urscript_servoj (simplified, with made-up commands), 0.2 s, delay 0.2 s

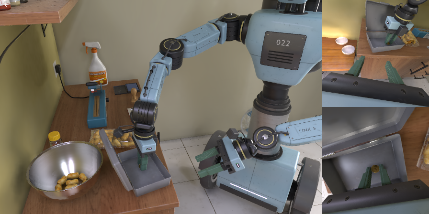R joints 80 27 -106 47 92 -65 57, 604 -303 18, 9 -6 -99, -58 -82 0, 23. L joints 72 15 -103 76 29 -11 50, 557 -101 74, 48 -74 -48, -84 -54 -1, 60. Torso joints 54. Camera 1113 117 613, -73 -48 -49, -55 84 -1
right: servoj([1.3900, 0.4671, -1.8507, 0.8195, 1.6073, -1.1384, 1.0019])
right: rq_move(202)
left: servoj([1.2515, 0.2573, -1.7998, 1.3347, 0.5101, -0.2004, 0.8695])
left: rq_move(116)
set_torso([0.054])

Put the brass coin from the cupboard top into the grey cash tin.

right: servoj([1.3910, 0.4722, -1.8519, 0.8313, 1.6041, -1.1362, 1.0090])
right: rq_move(158)
